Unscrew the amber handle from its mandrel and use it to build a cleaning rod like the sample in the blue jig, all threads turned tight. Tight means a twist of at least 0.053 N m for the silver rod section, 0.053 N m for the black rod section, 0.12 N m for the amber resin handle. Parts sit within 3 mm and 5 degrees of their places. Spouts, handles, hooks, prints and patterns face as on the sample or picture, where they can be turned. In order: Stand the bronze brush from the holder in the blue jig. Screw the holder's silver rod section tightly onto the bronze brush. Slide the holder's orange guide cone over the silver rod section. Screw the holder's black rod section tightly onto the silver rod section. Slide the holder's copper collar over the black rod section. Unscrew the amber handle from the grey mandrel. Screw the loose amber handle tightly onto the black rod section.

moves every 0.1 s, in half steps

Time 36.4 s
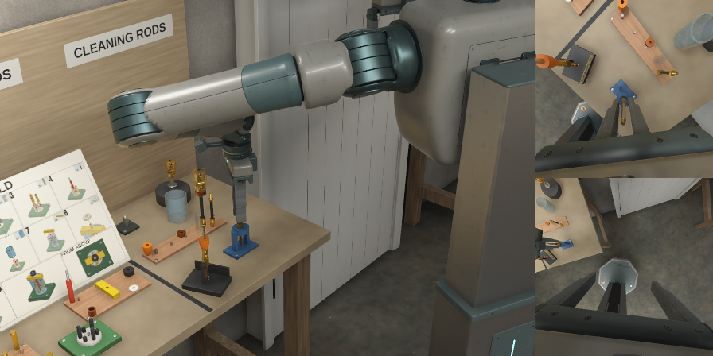C529 R576647652500600500592500539128e637590710 L480735622500600500467500594022e439636555

L501498499500400500500
L503498500500436500500
L501498499500466500500
hold
L503498500501496501486
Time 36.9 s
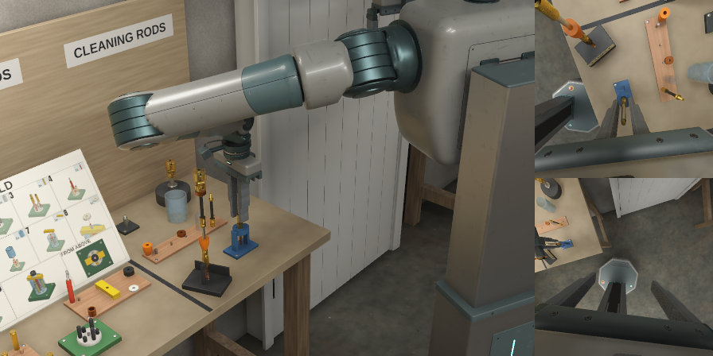C529 R576647652500600500592500539128e637590710 L480735621500600500435500576022e439637554

hold
hold
L503498500500500500500
hold
hold
hold
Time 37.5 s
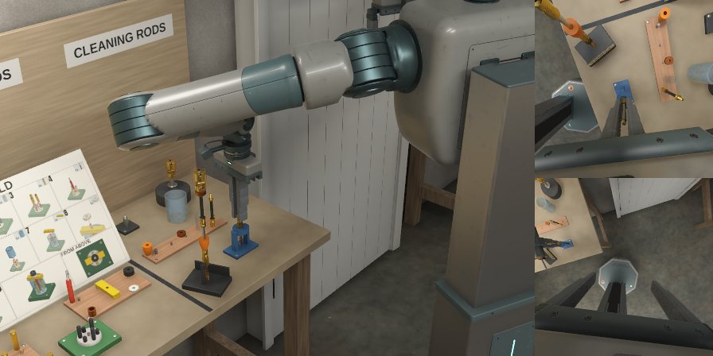C529 R576647652500600500592500539128e637590710 L480735621500600500435500576012e439637554

L503498500500544500500
L503498500500588500500
L503498500500626500500e496488510
L503498500500642500500
L503498500500648500500
